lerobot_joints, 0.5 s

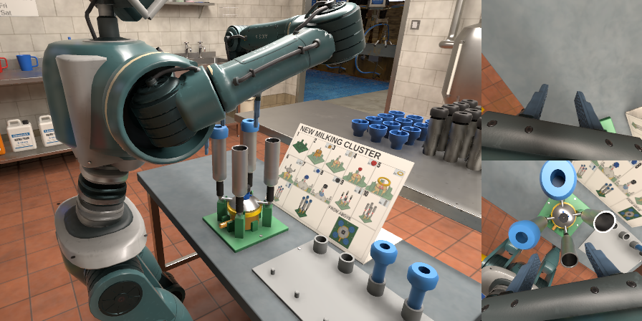R joints 113 20 -95 115 -69 84 43, 328 -16 345, -1 1 -100, 77 -64 -1, 78. L joints 93 72 -117 116 80 -68 -82, 369 329 134, 0 0 -100, 79 -62 0, 46. Torso joints 434. Base. Camera -132 -722 601, 50 76 -40, 84 -55 1
{"right_j1.pos": 113.1, "right_j2.pos": 20.1, "right_j3.pos": -94.7, "right_j4.pos": 114.9, "right_j5.pos": -68.5, "right_j6.pos": 83.8, "right_j7.pos": 42.5, "right_grip.pos": 70, "left_j1.pos": 92.8, "left_j2.pos": 71.7, "left_j3.pos": -116.7, "left_j4.pos": 116.3, "left_j5.pos": 79.9, "left_j6.pos": -68.1, "left_j7.pos": -81.9, "left_grip.pos": 42, "t1.pos": 433.8, "forward.pos": 0.0, "left.pos": 0.0, "turn_left.pos": 0.0}

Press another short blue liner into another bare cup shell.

{"right_j1.pos": 109.0, "right_j2.pos": 40.9, "right_j3.pos": -100.4, "right_j4.pos": 120.4, "right_j5.pos": -76.3, "right_j6.pos": 84.8, "right_j7.pos": 27.4, "right_grip.pos": 70, "left_j1.pos": 92.8, "left_j2.pos": 71.6, "left_j3.pos": -116.8, "left_j4.pos": 116.3, "left_j5.pos": 79.9, "left_j6.pos": -68.1, "left_j7.pos": -81.9, "left_grip.pos": 42, "t1.pos": 433.8, "forward.pos": 0.0, "left.pos": 0.1, "turn_left.pos": 0.0}
